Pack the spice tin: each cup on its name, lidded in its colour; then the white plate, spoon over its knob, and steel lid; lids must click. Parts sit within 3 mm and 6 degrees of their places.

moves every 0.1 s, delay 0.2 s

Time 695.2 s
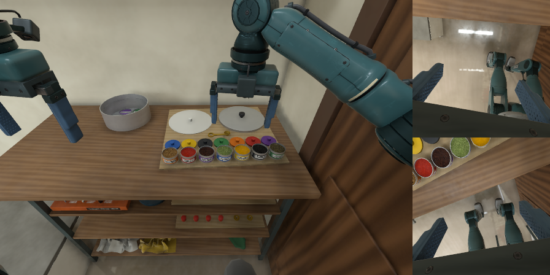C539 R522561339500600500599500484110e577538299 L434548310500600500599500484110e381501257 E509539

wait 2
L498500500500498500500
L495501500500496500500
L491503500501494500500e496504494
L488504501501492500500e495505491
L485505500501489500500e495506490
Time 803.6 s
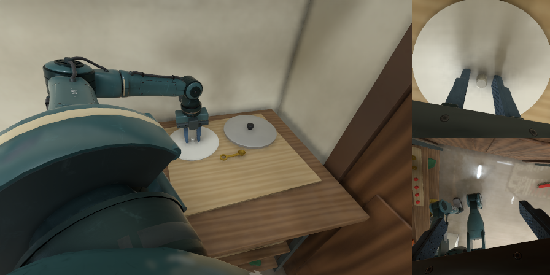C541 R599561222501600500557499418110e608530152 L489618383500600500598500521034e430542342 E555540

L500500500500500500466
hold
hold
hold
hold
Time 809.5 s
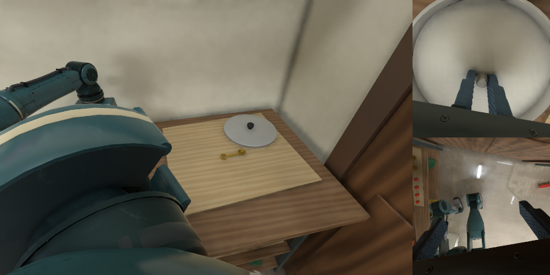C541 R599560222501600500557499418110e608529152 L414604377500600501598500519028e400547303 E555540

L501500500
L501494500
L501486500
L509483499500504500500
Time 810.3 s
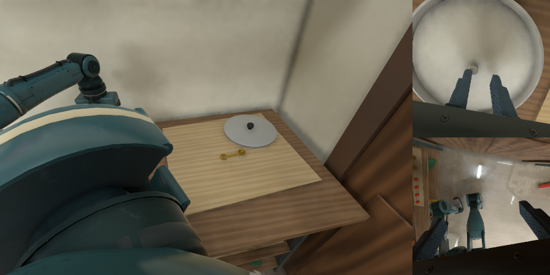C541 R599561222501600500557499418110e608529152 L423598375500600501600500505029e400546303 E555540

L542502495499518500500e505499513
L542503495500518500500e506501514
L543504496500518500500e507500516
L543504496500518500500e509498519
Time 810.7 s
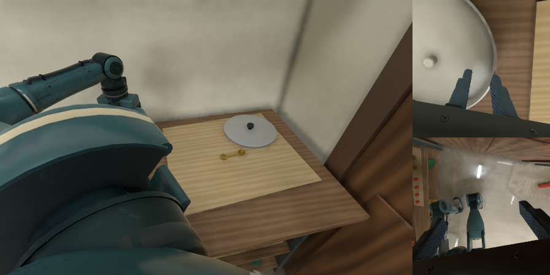C541 R599560222501600500557499418110e608529152 L439598373499600500598501482029e402546308 E555540

L542505495500517500500e509499518
L542505495500517499500
L542505495499517499500
L542505495499518500500
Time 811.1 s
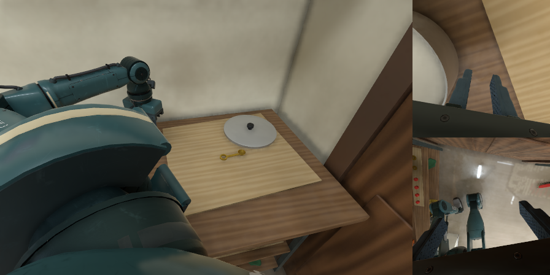C541 R599561222501600500557499418110e608530152 L459601371499600500589501455029e406546317 E555540

L542505495500518500500
L542506495500517500500
L542506496500517499500
L542506496500518499500
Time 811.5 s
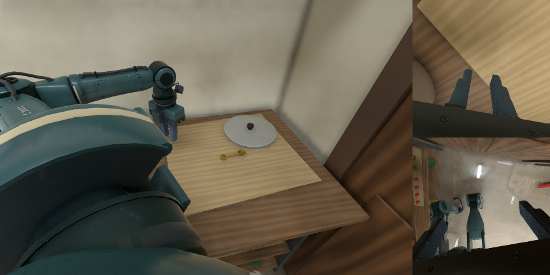C541 R599561222501600500557499418110e608530152 L475603369499600500577501436029e414544328 E555540

L541506496500518500500
L541507495500517500500
L542507495500517500500
L542507495500518500500
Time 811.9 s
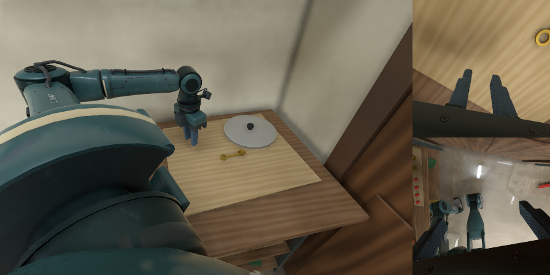C541 R599561222501600500557499418110e608530152 L493606367499600500558501418029e425542338 E555540

L542508496500517500500
L540508496500514499500
L537507496500510499500
L532507496500506500500
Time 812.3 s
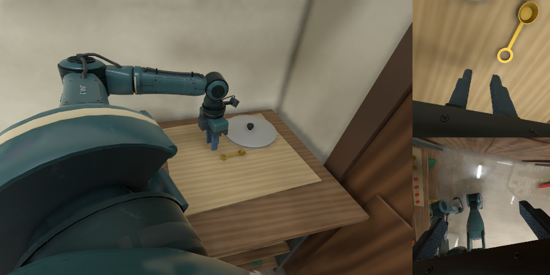C541 R599561222501600500557499418110e608530152 L513610365499600500535501406029e439541348 E555540

Re500500501 L527506497500502500500e526497510
L520505498
L515503499
L508503498
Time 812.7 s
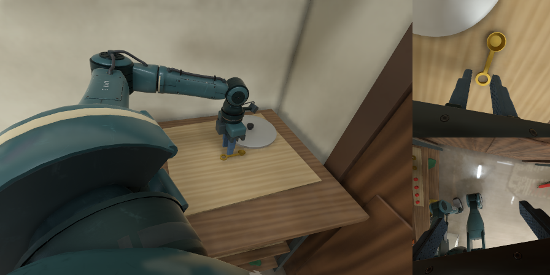C541 R599561222501600500557499418110e608530152 L522612364499600500532501405029e451540352 E555540

hold
hold
hold
L501508501500504500500
L502515500500506500500
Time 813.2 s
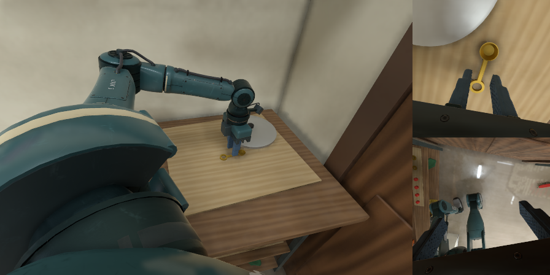C541 R599561222501600500557499418110e608530152 L524612364499600500532500405029e453540353 E555540

L501516500500505500500
L501511500
L500506500
hold
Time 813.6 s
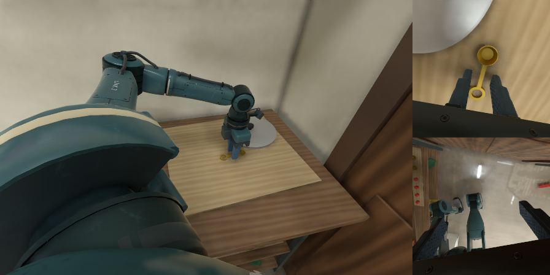C541 R599561222501600500557499418110e608530152 L525618364499600500526500403029e454542353 E555540

hold
L500501500500500500471
hold
hold
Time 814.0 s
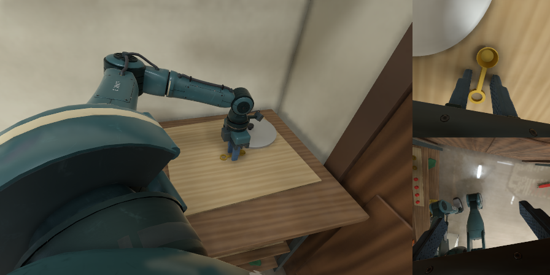C541 R599561222501600500557499418110e608530152 L525618364500600500526500403026e454542353 E555540

hold
hold
hold
L499495502
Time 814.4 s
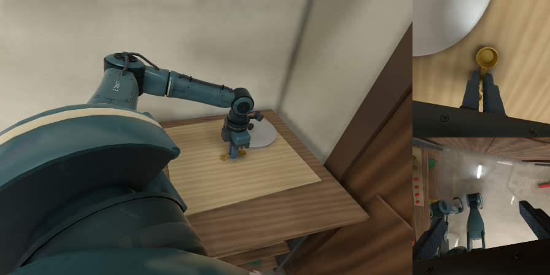C541 R599561222501600500557499418110e608530152 L525618363500600500525500403007e454542353 E555540

L499485502
L492477501
L478477501
L463480503
L452483505
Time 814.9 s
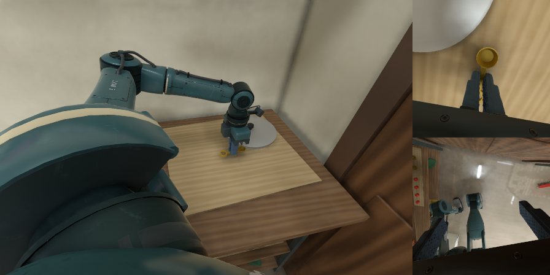C541 R599561222501600500557499418110e608530152 L521611364500600501526501403007e448540351 E555540

L447484506
L446486505499501500500
L446488505e459507469
L445489506e461508468
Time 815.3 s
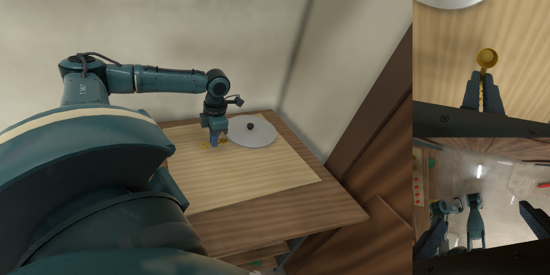C541 R599561222501600500557500418110e608530152 L499604366500600501525500403007e429541341 E555540

L445490506e466510467
L444490505
L445491505
L444492506500501501500
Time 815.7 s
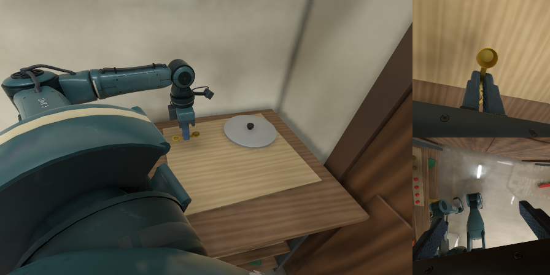C541 R599561222501600500557500418110e608530152 L479600368501600500525500403007e413545327 E555540

L444493506e480505468
L444493506e483505470
L446495506499500500500e487503475
L448496505e490501479
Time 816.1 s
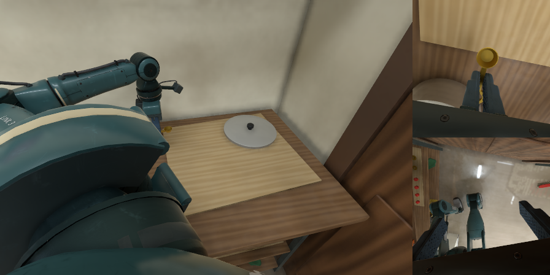C541 R599561222501600500557499418110e608530152 L455597371500600500524500403007e404547313 E555540

L453497505e492502481
L460499504
L469502503
L477503503
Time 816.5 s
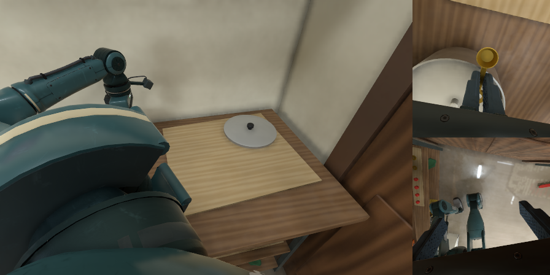C541 R599561222501600500557499418110e608530152 L432595373500600500524500403007e401548306 E555540

L485503502
hold
L499500500
hold
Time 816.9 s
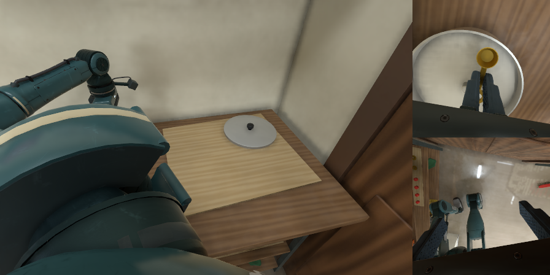C541 R599561222501600500557499418110e608530152 L425596374500600500524500403007e400548304 E555540

hold
L496503507
L492507514
L493509512
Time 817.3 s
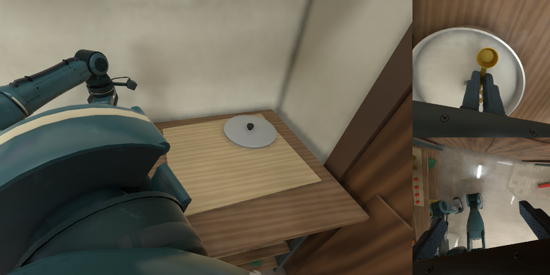C541 R599561222501600500557499418110e608530152 L424596375500600500524500403007e401547305 E555540

L496509505
L499508501
L500508500
L500508500
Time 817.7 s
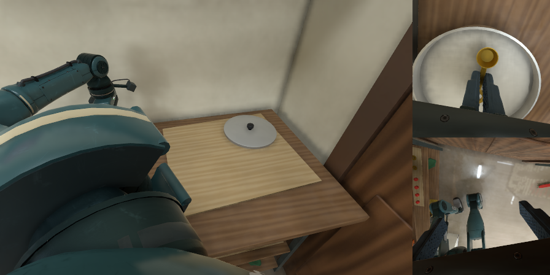C541 R599561222501600500557499418110e608530152 L422600378500600500523500403007e401548307 E555540

L500508500
L500508500
L499507500
hold
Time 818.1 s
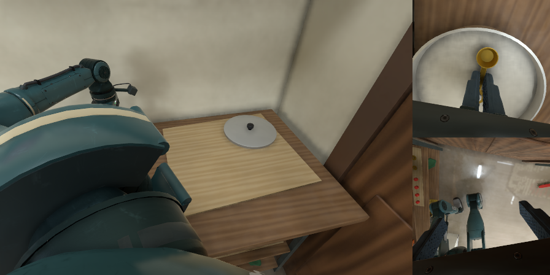C541 R599561222501600500557499418110e608530152 L422604378500600500524500403007e401548306 E555540

L500501500
hold
hold
L500500500500500500539
hold
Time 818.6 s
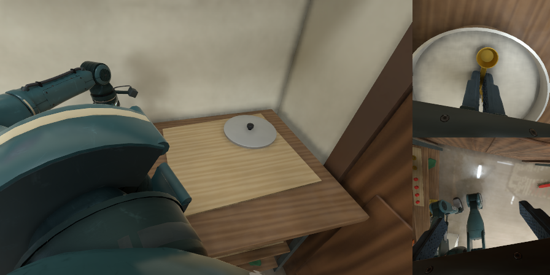C541 R599561222501600500557499418110e608530152 L422605378500600500524500403007e401548306 E555540

hold
hold
hold
hold
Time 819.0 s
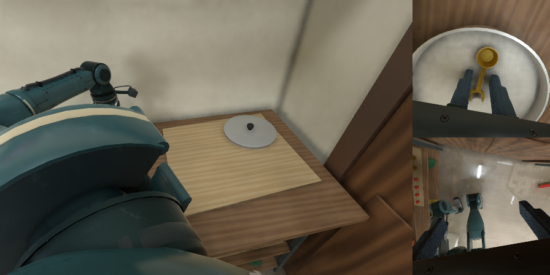C541 R599561222501600500557499418110e608530152 L422605378500600500524500403040e401548306 E555540

hold
hold
L500498500
L500491500e500502500
L501483500
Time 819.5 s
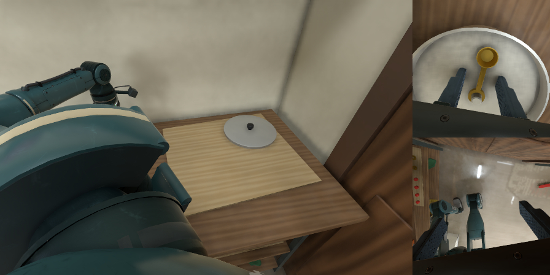C541 R599561222501600500557499418110e608530152 L422604378500600500524500403046e401548306 E555540

L505478501500497500500
L512477502500493500500
L526484505500488500500
L538492507500484500500
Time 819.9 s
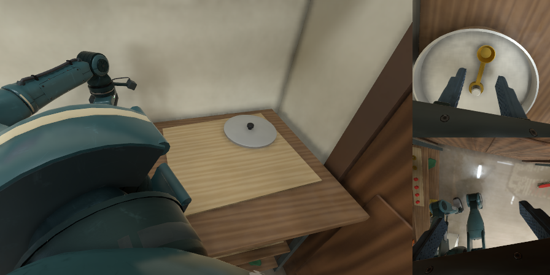C541 R599561222501600500557499418110e608529152 L426595379500600500530500405046e402547308 E555540

L545498508500482500500e511501522
L545501508500482500500
L546502508500482500500
L545502508500483500500
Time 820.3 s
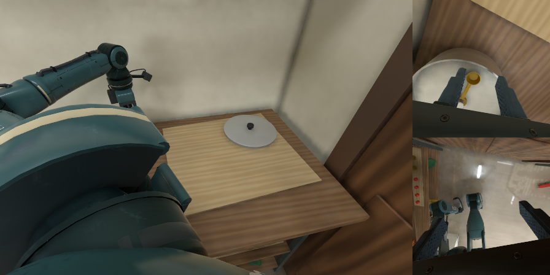C541 R599561222501600500557499418110e608529152 L442594382500600500551500414046e406546317 E555540

L545503508501483500500
L545503508501482500500
L545504508500482500500
L545504508500482500500
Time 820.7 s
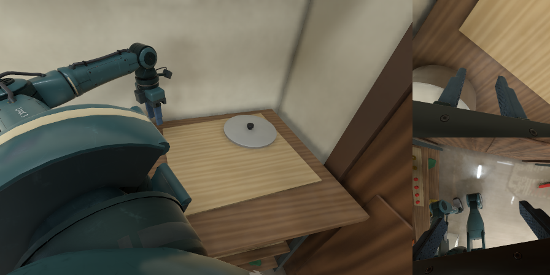C541 R599561222501600500557499418110e608530152 L461595385500600500571500430046e414544327 E555540

L545504508501482500500
L545504508501482499500
L545505508501482499500
L545505508500483500500
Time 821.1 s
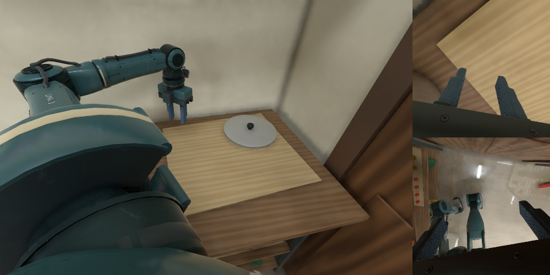C541 R599561222501600500557499418110e608530152 L480597388500600500587500451046e425541339 E555540

L545505508500483500500
L544505508501482500500
Re500500501 L544505508501482500500e537494517
L545506508501483500500
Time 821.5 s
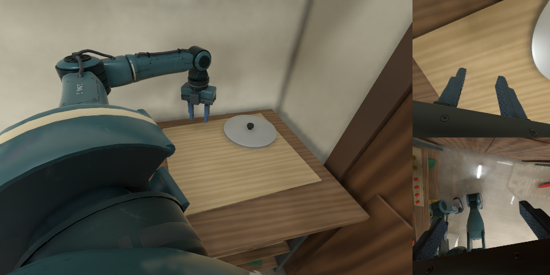C541 R599561222501600500557499418110e608530152 L499599392500600500597500475046e439540348 E555540

L545505509501483499500
L544507508500482499500
L544506508501482500500
L544506508501484500500
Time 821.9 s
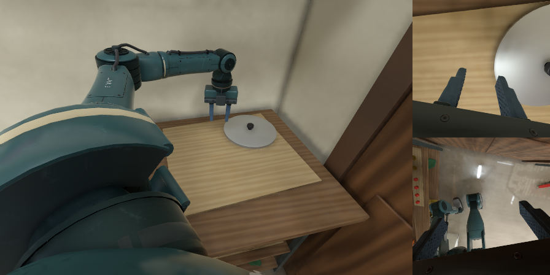C541 R599561222501600500557499418110e608530152 L521602396500600500600500504046e457539354 E555540

L543506507501487500500
Re500500501 L540507507500491499500e544501500
L534507506
L528505505
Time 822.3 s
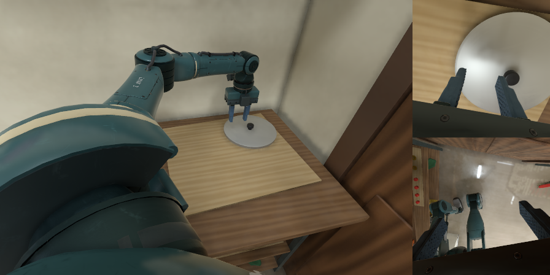C541 R599561222501600500557499418110e608530152 L538605399500600499598500521046e477540355 E555540

L521505503501500500500
L515503503
L508502502
hold
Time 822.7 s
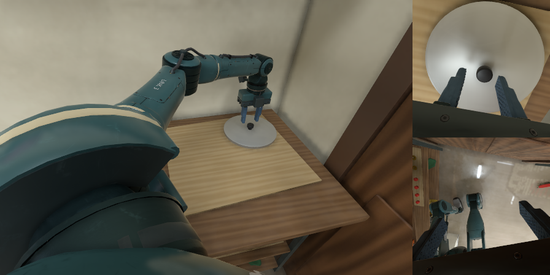C541 R599561222501600500557499418110e608530152 L546607400500600500598500522046e488541354 E555540

hold
hold
L500504498
L499510497
L498516498
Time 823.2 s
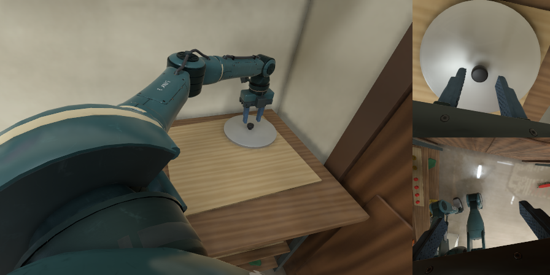C541 R599561222501600500557499418110e608530152 L547607400500600500598500521046e489542354 E555540

L499518499
L500515500
L500510500
L500505500
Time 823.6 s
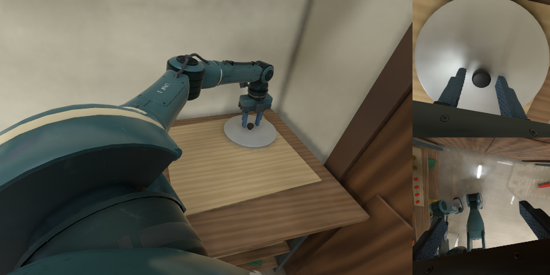C541 R599561222501600500557499418110e608530152 L547614399500600500598500522046e489545353 E555540

hold
L500500500
hold
L500500500500500500460
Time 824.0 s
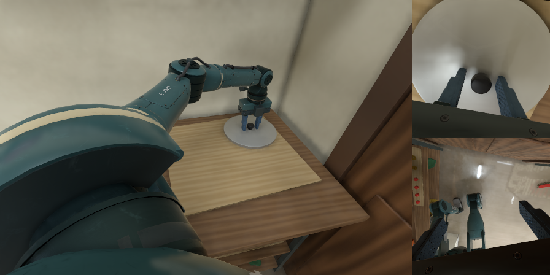C541 R599561222501600500557499418110e608530152 L547615399500600500598500522046e489545353 E555540

L500500500500500500460
L500500500500500500460
L500500500500500500464
hold
hold
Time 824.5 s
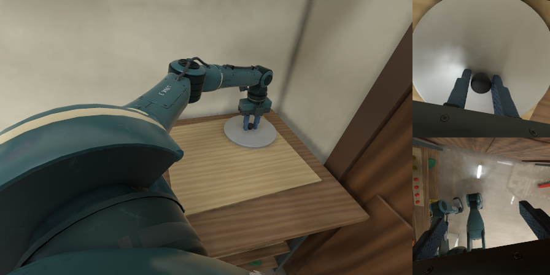C541 R599561222501600500557499418110e608530152 L547615399500600500598500521027e489545353 E555540

L500498500
L500490500
L498480500
L488475498
Re500500500 L476476496e469485505
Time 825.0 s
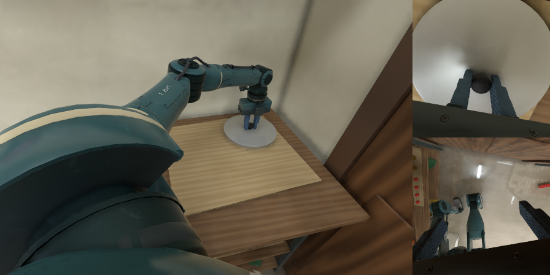C541 R599561222501600500557499418110e608530152 L547613399500600500598500521027e488544354 E555540

L464481495499500500500e459487504
L458485493e454492502
L455488492e451495498
L455488492499501500500e453495495
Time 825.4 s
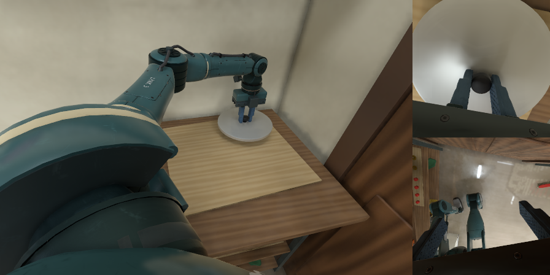C541 R599561222501600500557499418110e608530152 L535604398500600500598500521027e471539355 E555540

L454489493
L455489493
L455491492498500500500
L455491492
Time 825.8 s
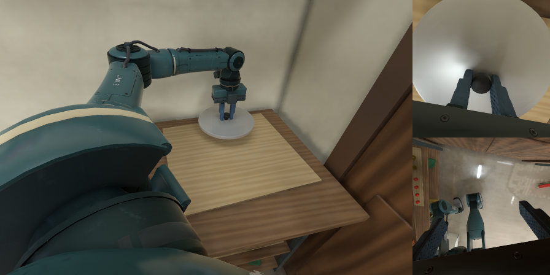C541 R599561222501600500557499418110e608530152 L514599394500600500598500520027e452538352 E555540

L454491493
L454492492
L455492492499501500500
L454493493
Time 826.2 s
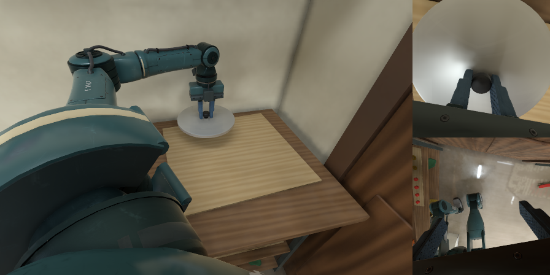C541 R599561222501600500557499418110e608530152 L494595391501600498598500520027e435540345 E555540

L454493493499500500500
L454493492
L455493492499500500500e475509477
L454494492e477509477
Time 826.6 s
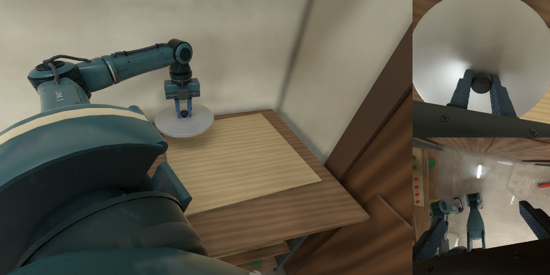C541 R599561222501600500557499418110e608530152 L475592388501600498598499520027e422543336 E555540

L454495492499501500500e480508478
L454496492e481506477
L455496493499500500500e483506477
L454496492e483500476
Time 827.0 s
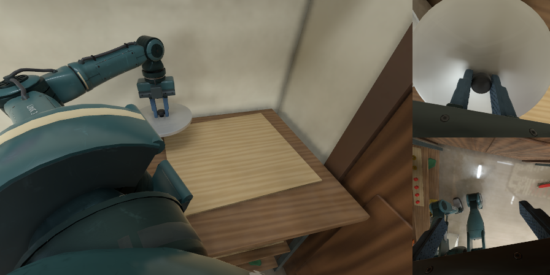C541 R599560222501600500557499418110e608530152 L457590385501600497598499518027e412546325 E555540

L454497492499500500500e485495478
L454498492e486488479
L454499493499500500500e488487480
L455501492
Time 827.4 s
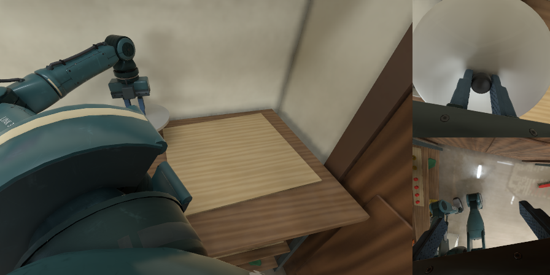C541 R599561222501600500557499418110e608530152 L435589381501600495598500518027e405544315 E555540

L460502493
L466504494
L475505496
L482505497
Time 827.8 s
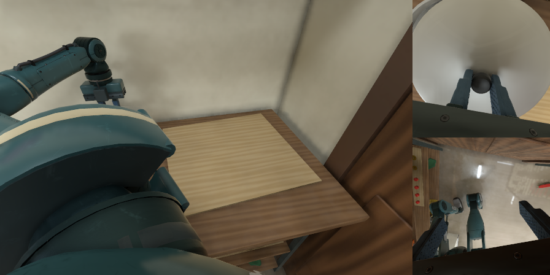C541 R599561222501600500557499418110e608530152 L420590378501600495598499518027e402543308 E555540

L491503499
hold
hold
hold
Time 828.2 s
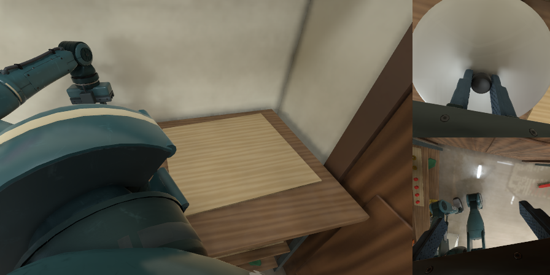C541 R599561222501600500557499418110e608530152 L413592377501600495598500519027e401543306 E555540

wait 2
L500502499
L501504499
L501505499501500501500
L501505499
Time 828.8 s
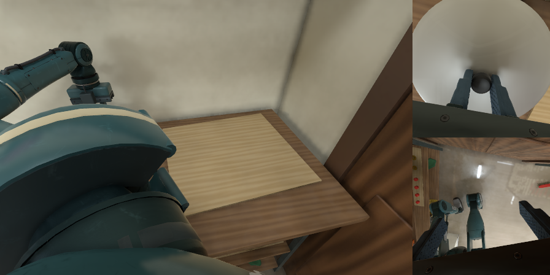C541 R599561222501600500557499418110e608530152 L413593377501600495598500519027e401543306 E555540

L500505499
L500505500
L500505500
L500503498
